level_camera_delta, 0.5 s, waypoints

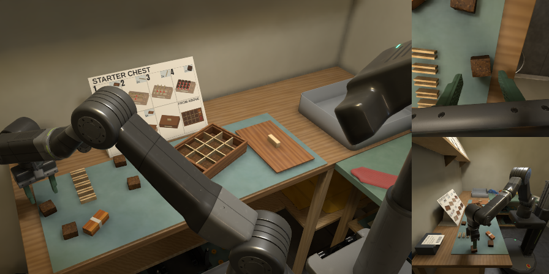R -472 818 783, 0 100 0, -76 0 -65, 58. Base. Camera 1741, 1 60 80, 100 -2 0

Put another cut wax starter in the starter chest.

R499500499500500500500 B500500500
